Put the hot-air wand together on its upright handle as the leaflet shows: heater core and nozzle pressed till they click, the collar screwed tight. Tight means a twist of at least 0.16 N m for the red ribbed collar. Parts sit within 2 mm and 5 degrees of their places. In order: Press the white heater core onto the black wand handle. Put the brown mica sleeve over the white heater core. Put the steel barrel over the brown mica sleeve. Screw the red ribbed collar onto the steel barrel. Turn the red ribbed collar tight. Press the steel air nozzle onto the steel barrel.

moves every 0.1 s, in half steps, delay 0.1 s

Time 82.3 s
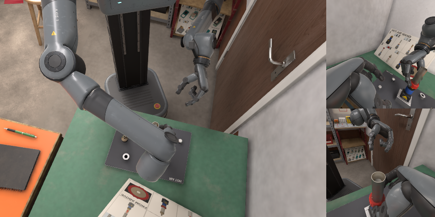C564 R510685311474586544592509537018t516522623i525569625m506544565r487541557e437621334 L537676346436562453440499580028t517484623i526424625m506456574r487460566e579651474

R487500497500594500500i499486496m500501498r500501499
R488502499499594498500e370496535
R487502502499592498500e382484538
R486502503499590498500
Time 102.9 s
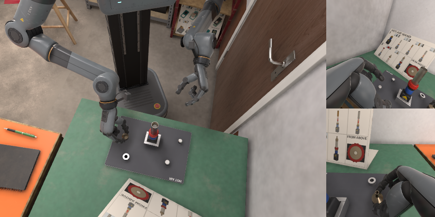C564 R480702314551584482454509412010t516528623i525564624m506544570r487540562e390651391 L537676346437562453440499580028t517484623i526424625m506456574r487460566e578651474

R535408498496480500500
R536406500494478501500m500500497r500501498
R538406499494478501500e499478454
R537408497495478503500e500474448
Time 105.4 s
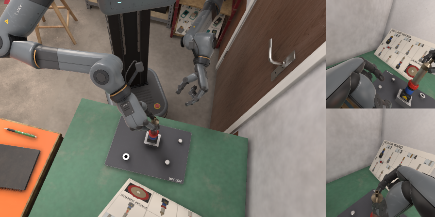C564 R507663313554584505522491403011t517527623i525564624m506545564r486543556e391638365 L537676346437562453440499580028t517484623i526424625m506456574r487460566e578651474

R501502497
R500500496
R500500496
R500500496e500490491
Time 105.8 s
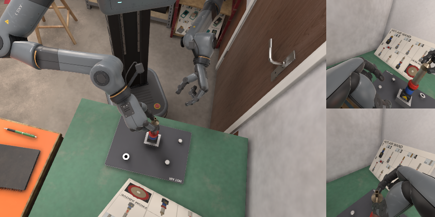C564 R507663312554584505522491403011t517527623i525564624m506545564r486543556e391638365 L537676346437562453440499580028t517484623i526424625m506456574r487460566e578651474

R503502496505500502500e501490488
R500504496510500502500
R500504496515500503500
R501506497518500504500
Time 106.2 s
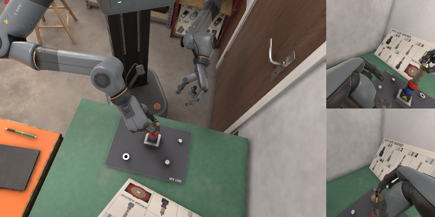C564 R507664311554584508522495403011t518527623i525564624m506545564r486543556e391636364 L537676346437562453440499580028t517484623i526424625m506456574r487460566e578651474

R502504499520500503500
R500506500518500504500
R500510500
R498514501503500501500
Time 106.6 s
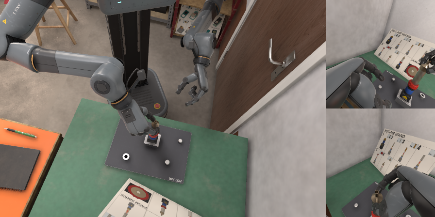C564 R507665311551584520522509403011t517527623i525564624m506545564r486543556e393634360 L537676346437562453440499580028t517484623i526424625m506456574r487460566e578651474

R499510503t501512497
hold
hold
hold
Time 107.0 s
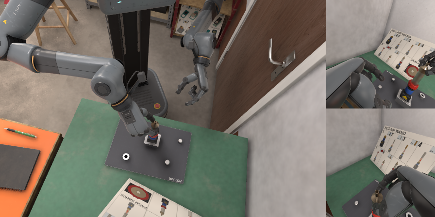C564 R507667312551584520522510403011t517528623i525564624m506545564r486543556e393634360 L537676346437562453440499580028t517484623i526424625m506456574r487460566e578651474

Rt501506499i500495499
R500502500t501500500i500499500
Rt500499500i500501500
Rt500498500i500501500
Rt500498500i500502500
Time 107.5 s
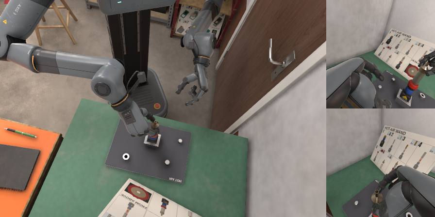C564 R507667312551584521522510403013t517526623i525566625m506545564r486543556e393634360 L537676346437562453440499580028t517484623i526424625m506456574r487460566e578651474

Rt500497500i500503500
Rt500496500i500504500
Rm500499504r500499504
Rt500497500i500503500m500500506r500499505
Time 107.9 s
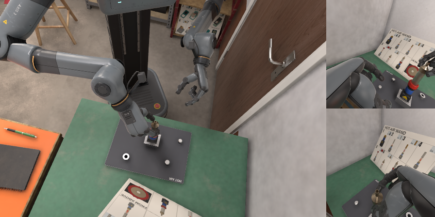C564 R507667312551584521522510403018t517522623i526569625m506545564r486543557e393634360 L537676346437562453440499580028t517484623i526424625m506456574r487460566e578651474

Rm500500506r500499505
Ri500502500m500500506r500499505
Rm500499505r500499505
R498490501m500499504r500499504
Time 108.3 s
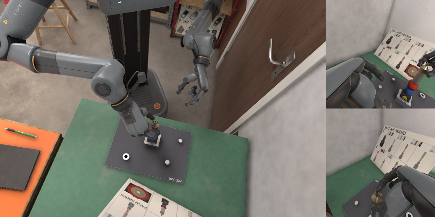C564 R507667312551584521522510403021t517520623i526572625m506544572r487541563e393634360 L537676346437562453440499580028t517484623i526424625m506456574r487460566e578651474

R497476504
R496462505m500500501
R495452507
R494456514
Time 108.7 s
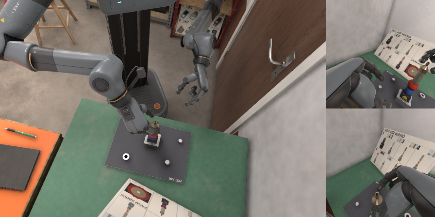C564 R506661312551584520522510403021t517520623i526573625m506544574r487540566e392632359 L537676346437562453440499580028t517484623i526424625m506456574r487460566e578651474

R493470526
R493488526e487488505
R496504518
R497512508
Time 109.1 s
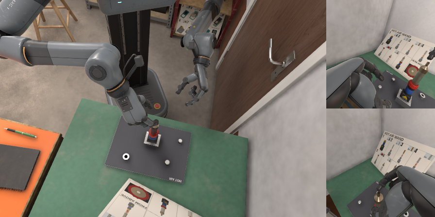C564 R505656317551584520522510403021t517520623i526573625m506544575r487540566e389629359 L537676346436562453440499580028t517484623i526424625m506456574r487460566e578651474

R499514503
R500516500
R500520500
R498526501i500501501
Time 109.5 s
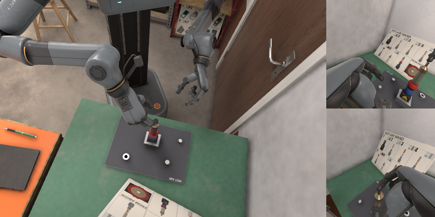C564 R505657318551583520522509403021t517520623i526571624m506544575r487540566e389630360 L537676346437562453440499580028t517484623i526424625m506456574r487460566e578651474

R498532501i500502501
R500534500
R498534501507500505500i500503502
Ri500504502
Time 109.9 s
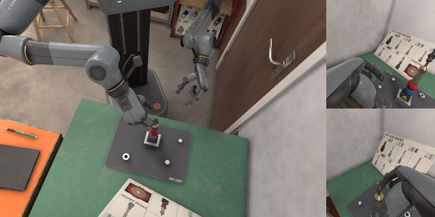C564 R505658317553583518523507403020t517520623i526570624m506544575r487540566e389631361 L537675346437562453440499580028t517484623i526424625m506456574r487460566e578651474

hold
Ri501505502
R498526501
R498514501i501506501
R502502495
R504492487
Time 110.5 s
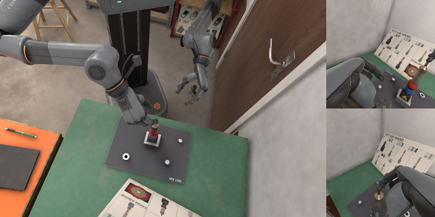C564 R505657318552583519523508403021t517520623i526572625m506544575r487540566e388630361 L537676346437562453440499580028t517484623i526424625m506456574r487460566e578651474

R507496478
R510512475i500499500
R509528478i500497499
R508538485
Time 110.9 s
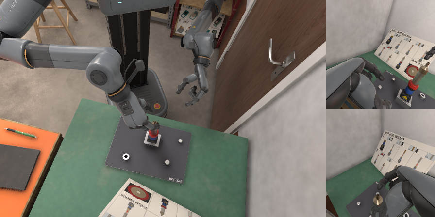C564 R506658314551584521522511403023t517520623i526576626m506544575r487540566e391630358 L537676346437562453440499580028t517484623i526424625m506456574r487460566e578651474

R505540493i500498500
R501534497i500499500
R500522500
hold
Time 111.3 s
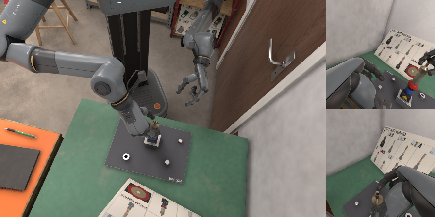C564 R507666312550584521523511403022t517520623i526573625m506544575r487540566e393634359 L537676346437562453440499580028t517484623i526424625m506456574r487460566e578651474

R500502500
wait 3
Rt500501500i500498500
Rt500504500i500495500
hold
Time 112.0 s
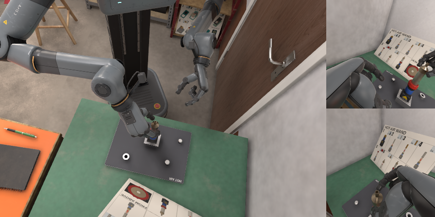C564 R507667312550584521522511403021t517520623i526572625m506544575r487540566e393634360 L537676346437562453440499580028t517484623i526424625m506456574r487460566e578651474

Rt500504500i500495500
Rt500503500i500495500
Rt500503500i500495500
Rt500503500i500495500
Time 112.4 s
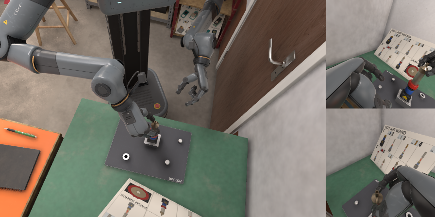C564 R507667312550584521522511403014t517525623i525566625m506544575r487540566e393634360 L537676346437562453440499580028t517484623i526424625m506456574r487460566e578651474

Rt500502500i500497499
Rt501508498i500492497m500500498r500500498
Rt501514496i499487495m500500497r500500497
Rt502515496i499486495m500500497
R500498500t502515496i499485495m500500497r500500497
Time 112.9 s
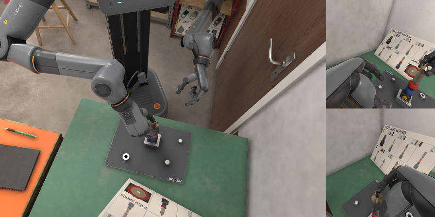C564 R507667312550584521522511403010t516527623i525563624m506544572r487540564e393634360 L537676346437562453440499580028t517484623i526424625m506456574r487460566e578651474

R500496500m500500497r500500497
R500494500m500500497
R500492500t503514497m500500497r500500497
hold
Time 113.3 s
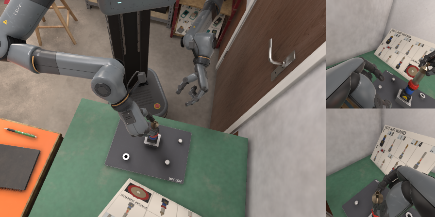C564 R507666312550584521522511403010t515527623i525563624m506544569r487540561e393634359 L537676346437562453440499580028t517484623i526424625m506456574r487460566e578651474

R500496500m500500497r500501497
hold
hold
R500502500t503511498i499489497m500500499r500501499
R500504500t501504499i500496499r500500501
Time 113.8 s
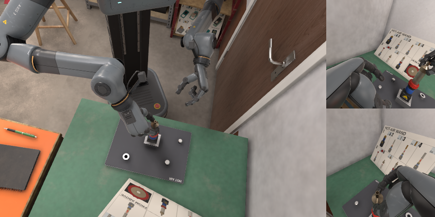C564 R507666311550584521522511403010t515527623i525563624m506544565r487541558e393634359 L537676346437562453440499580028t517484623i526424625m506456574r487460566e578651474

Rt500499500i500501500m500500501
R498500501t500499500r500499501
R486492498t500498500i500501500
R470482495t500498500i500502500
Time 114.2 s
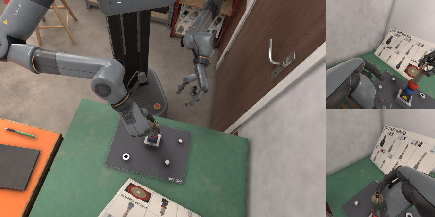C564 R507666311550584521522511403013t515525623i525565625m506544566r487541558e393634359 L537676346437562453440499580028t517484623i526424625m506456574r487460566e578651474

R454472485499504494500t500494500i500506500m500500501r500500501e459464516
R443466475498508487500t501490500i501512500m500500505r500500504
R442464465496512479500t501485500i501516500m500500506r500499506
R446466460494516471500t501489500i501513500m500500506r500500506
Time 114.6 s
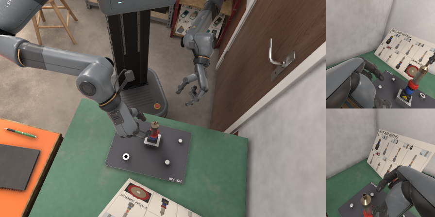C564 R498661308555582519520509402021t515519623i526571625m506544568r487541560e385627363 L537676346436562453440499580028t517484623i526424625m506456574r487460566e578651474

R451470458493518470500m500500504r500500504
R456472457493518470500
R465478466494514476500r500500501
R475484477495510482500m500500501
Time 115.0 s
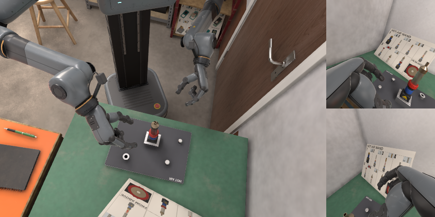C564 R488653298573568508509502400038t516509623i527584625m506544574r487540566e378626373 L537676346436562453440499580028t517484623i526424625m506456574r487460566e579651474

R487492488497506490500
R497498495
hold
hold
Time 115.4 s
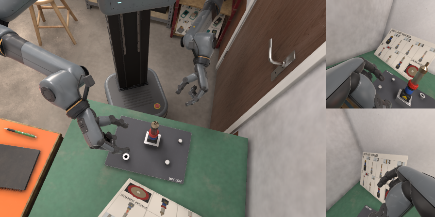C564 R485651295578562503504499400039t516508623i527584625m506543575r487540566e377628376 L537676346437562453440499580028t517484623i526424625m506456574r487460566e578651474

hold
hold
hold
hold
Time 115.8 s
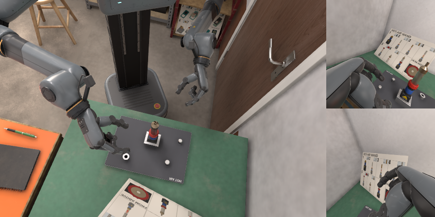C564 R485651295578562503504499400039t516508623i527584625m506543575r487540566e377628376 L537676346437562453440499580028t517484623i526424625m506456574r487460566e578651474

hold
hold
hold
hold
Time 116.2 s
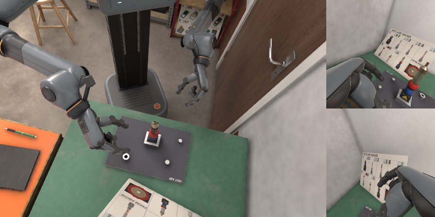C564 R485651295578562503504499400039t516508623i527584625m506543575r487540566e377628376 L537676346437562453440499580028t517484623i526424625m506456574r487460566e578651474

done
